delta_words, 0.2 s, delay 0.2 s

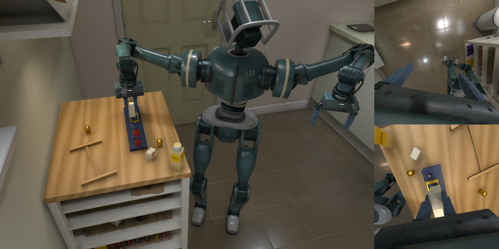R -227 675 985, 0 100 0, -97 0 -26, 25. L 562 636 846, 0 100 0, -98 0 20, 110. Base. Camera 1845, 1 61 79, 100 -2 0

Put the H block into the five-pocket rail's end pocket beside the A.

R right 7 down 5 away 2 tipaway 0 close 25 L right 0 B500500500
